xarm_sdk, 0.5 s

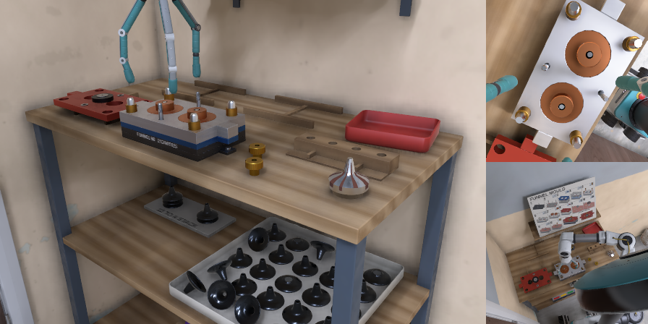R 488 44 114, -2 -1 -100, -100 -8 2, 132, tips 0 -74 200, 63 36 200, -62 36 199. Base. Camera 12 -693 311, 62 68 -39, 74 -68 -2
arm.set_servo_cartesian([488.5, 43.7, 114.2, 179.1, -0.6, -85.3])
arm.set_gripper_position(643)
arm.move_thumb(0.0, -73.5, 199.6)
arm.move_index(62.6, 36.3, 199.7)
arm.move_middle(-62.2, 36.0, 199.5)
base.move(0.0, 0.0, 0.0)

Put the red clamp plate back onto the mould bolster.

arm.set_servo_cartesian([468.1, 170.9, 111.8, 179.8, -0.3, -84.0])
arm.set_gripper_position(850)
arm.move_thumb(0.0, -104.9, 194.5)
arm.move_index(91.0, 52.3, 194.6)
arm.move_middle(-90.8, 52.4, 194.4)
base.move(-0.1, 0.1, 0.0)
